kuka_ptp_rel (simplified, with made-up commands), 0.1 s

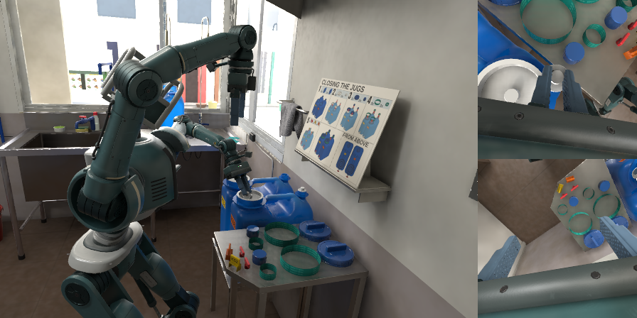R joints 162 2 -127 61 -16 108 -134, 352 -24 1316, 0 0 -100, 0 100 0, 110. L joints 65 102 -71 138 -89 44 -1, 363 293 947, 50 -38 -78, -61 -79 0, 16. Torso joints 343. Base. Camera 467 -880 1482, -12 94 -32, 99 14 6

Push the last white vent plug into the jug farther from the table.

R: PTP_REL {A1 0.01, A2 0.06, A3 -0.01, A4 0.18, A5 -0.01, A6 -0.13, A7 0.02}
L: PTP_REL {A1 1.05, A2 1.89, A3 -0.75, A4 -2.55, A5 0.75, A6 0.15, A7 0.29}
L: GRIP(8.2)
